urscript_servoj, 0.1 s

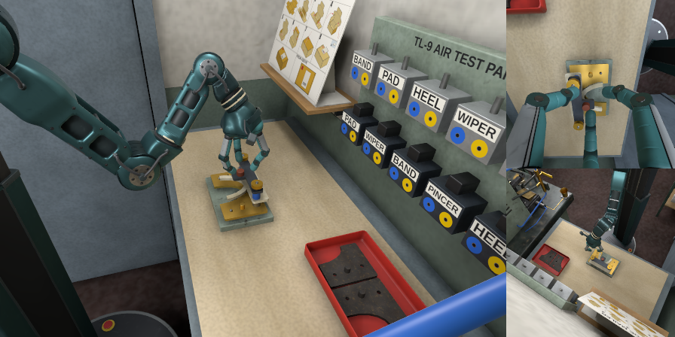R joints -34 26 117 -29 -109 -152, 452 195 196, 0 1 -100, -98 20 0, 42, tips 0 -29 153, 26 15 153, -25 14 152. Torso joints 749. Base. Camera 519 -482 655, -5 82 -57, 100 7 1
servoj([-0.5996, 0.4482, 2.0354, -0.5025, -1.9086, -2.6524])
rq_move(183)
set_thumb([0.000, -0.029, 0.153])
set_index([0.026, 0.015, 0.153])
set_middle([-0.025, 0.014, 0.152])
set_torso([0.749])
set_base([0.000, 0.000, 0.0000])

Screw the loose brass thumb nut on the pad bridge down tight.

servoj([-0.5828, 0.4317, 2.1078, -0.4123, -1.9163, -2.7700])
rq_move(184)
set_index([0.025, 0.015, 0.152])
set_middle([-0.026, 0.014, 0.152])
set_base([0.000, 0.000, -0.0004])
